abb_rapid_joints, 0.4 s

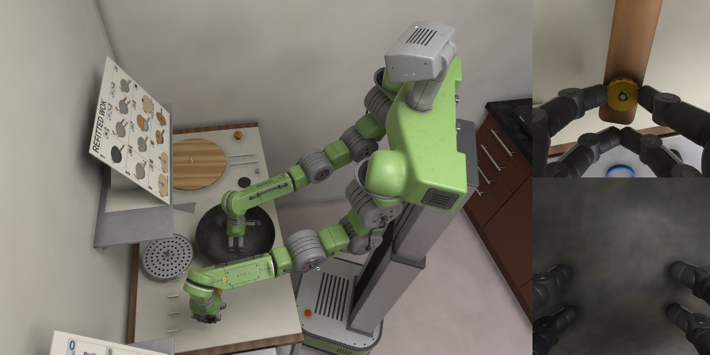R joints -40 24 38 23 32 -102 -34, 492 149 30, 1 1 -100, -28 96 0, 70, tips 18 -43 147, 18 43 146, -18 43 146, -18 -43 146. L joints 35 -1 74 22 39 -117 16, 470 474 101, 0 0 -100, -98 -21 0, 18, tips 18 18 146, 18 -17 146, -18 -6 146, -18 5 146. Torso joints 777. Base. Camera 200 825 1327, 16 -61 -78, -96 -29 2
T_ROB_R: MoveAbsJ [-40.1,23.9,38.2,23.3,31.6,-101.9,-34.5], vmax, fine, tool0;
T_ROB_R: g_MoveTo 70.3;
T_ROB_R: Set_thumb [18.3,-43.2,146.8];
T_ROB_R: Set_index [18.4,43.1,146.1];
T_ROB_R: Set_middle [-18.4,43.3,146.4];
T_ROB_R: Set_ring [-18.4,-42.8,146.3];
T_ROB_L: MoveAbsJ [35.1,-0.8,73.9,22.2,39.0,-116.8,15.8], vmax, fine, tool0;
T_ROB_L: g_MoveTo 18.3;
T_ROB_L: Set_thumb [18.4,17.7,146.1];
T_ROB_L: Set_index [18.4,-16.6,146.4];
T_ROB_L: Set_middle [-18.4,-6.2,145.9];
T_ROB_L: Set_ring [-18.4,5.1,145.9];
Set_torso [777.0];
Set_base [0.0,0.0,0.0];

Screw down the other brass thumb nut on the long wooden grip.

T_ROB_R: MoveAbsJ [-39.9,24.3,36.4,22.9,31.3,-100.5,-35.4], vmax, fine, tool0;
T_ROB_R: g_MoveTo 55.3;
T_ROB_R: Set_thumb [18.3,-43.0,147.0];
T_ROB_R: Set_index [18.4,39.2,147.2];
T_ROB_R: Set_middle [-18.4,42.3,146.4];
T_ROB_R: Set_ring [-18.4,-39.1,147.7];
T_ROB_L: MoveAbsJ [35.1,-0.3,73.6,21.9,38.9,-116.8,15.9], vmax, fine, tool0;
T_ROB_L: g_MoveTo 35.6;
T_ROB_L: Set_thumb [18.4,28.5,146.1];
T_ROB_L: Set_index [18.4,-27.4,146.4];
T_ROB_L: Set_middle [-18.4,-19.9,146.0];
T_ROB_L: Set_ring [-18.4,19.9,146.0];
Set_base [0.0,-0.1,0.0];
